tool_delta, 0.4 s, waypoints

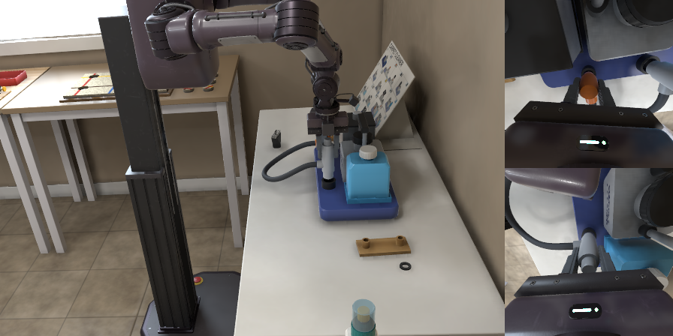R 159 715 1340, 0 100 0, 100 0 -6, 35. L 169 753 1480, 0 100 0, -31 0 -95, 33. Base. Camera 872, -4 49 87, 100 8 0

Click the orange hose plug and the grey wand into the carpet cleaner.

R500501506500500499489 L499500506500500501490 B500500500
